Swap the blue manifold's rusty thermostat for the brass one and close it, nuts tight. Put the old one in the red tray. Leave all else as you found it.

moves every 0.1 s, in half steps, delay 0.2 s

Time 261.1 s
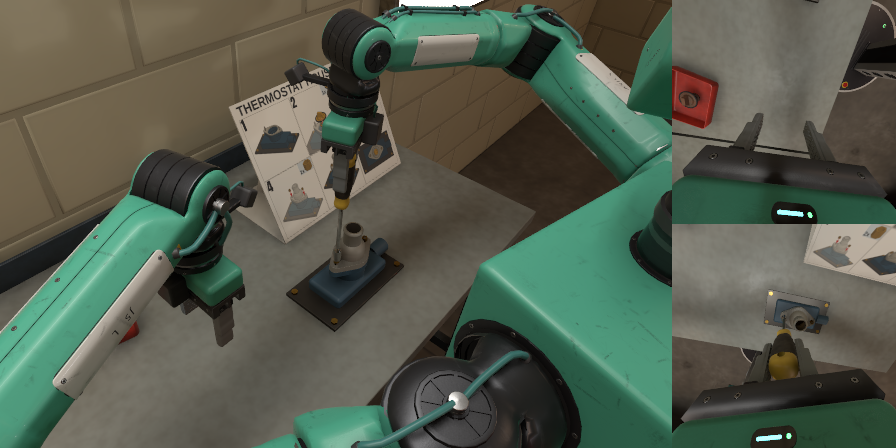C542 R511615403499600500531500595032e588576455 L468631344500600500576500436060e436597260

R503510500
R503504500500498500500
R504502501500492500500
R506502500500488500500
R506502500500500500500
R504502499500512500500
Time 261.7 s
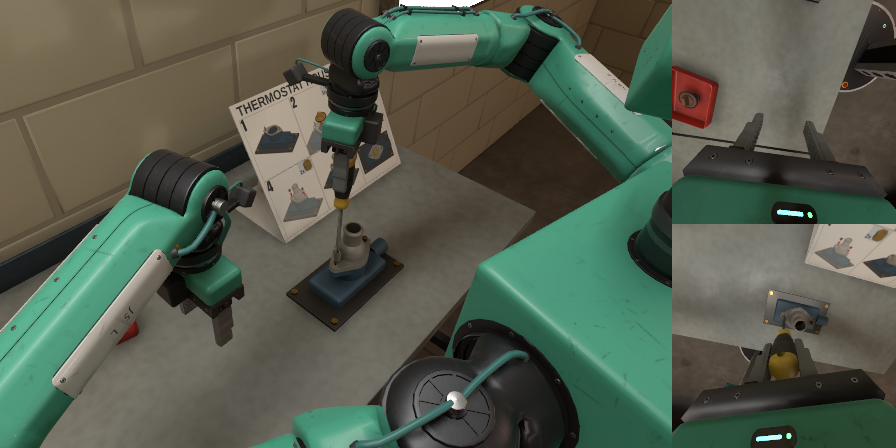C542 R511615403499600499527501596032e588576455 L468631344500600500576500436060e436597260

R503502500500518500500e501490499
R503502500500516500500
R504502499500504500500
R504504499500492500500
R503508500500492500500
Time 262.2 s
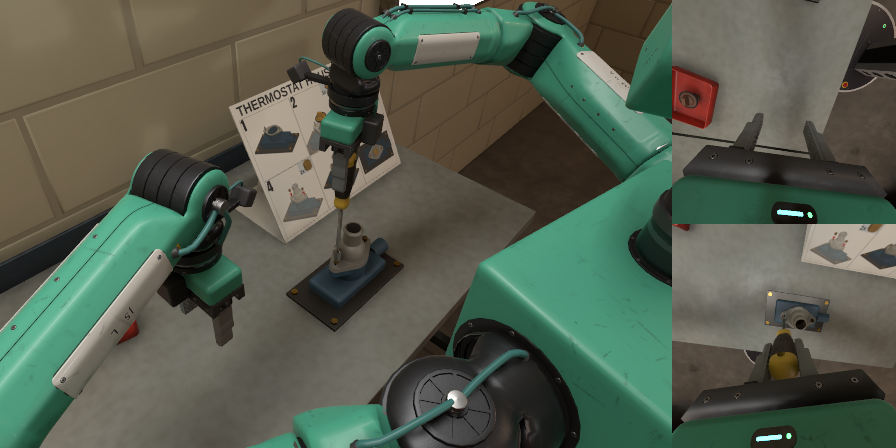C542 R511615403499600500536501593032e588574455 L468631344500600500576500436060e436597260

R503514500
hold
hold
hold
R503504500
